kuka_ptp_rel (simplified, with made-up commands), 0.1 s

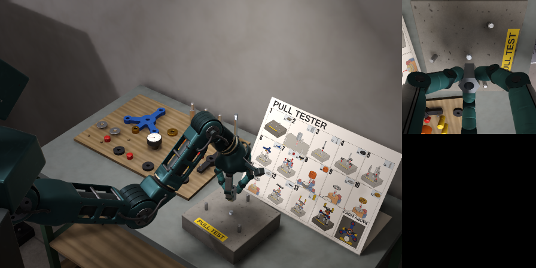R joints 45 50 84 -11 -95 -167, 463 -415 147, 0 0 -100, -46 89 0, 18, tips 0 -17 152, 15 9 151, -15 9 151. Torso joints 658. Base. Camera -740 -588 1271, 78 17 -61, 20 -98 -1

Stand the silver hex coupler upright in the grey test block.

PTP_REL {A1 -0.10, A2 -1.35, A3 0.04, A4 -0.32, A5 1.45, A6 0.46}
GRIP(2.6)
